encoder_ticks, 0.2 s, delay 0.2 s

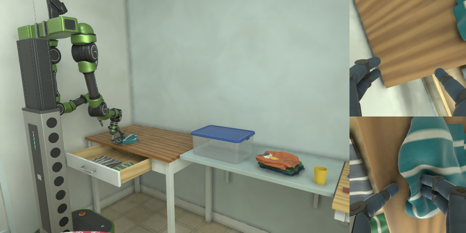R joints -31 11 71 10 -98 32, 469 7 803, 35 0 -94, 94 -1 35, 34, tips 0 -23 144, 12 28 146, -12 28 147. L joints 7 -6 112 25 -105 53, 475 243 937, 40 16 -90, -44 -83 -35, 90, tips 0 54 145, 12 -52 146, -12 -53 147. Torso joints 744. Base. Camera -812 -1598 1400, 77 61 -20, 62 -79 -2
1695,2171,2852,2166,931,2407,34,0,-23,144,12,28,146,-12,28,147,2133,1977,3317,2332,849,2650,90,0,54,145,12,-52,146,-12,-53,147,744,0,0,2048

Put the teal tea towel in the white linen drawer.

1691,2153,2911,2169,889,2419,66,0,-51,145,12,33,146,-12,33,146,2133,1978,3318,2332,848,2651,90,0,54,145,12,-53,146,-12,-53,147,744,0,0,2048
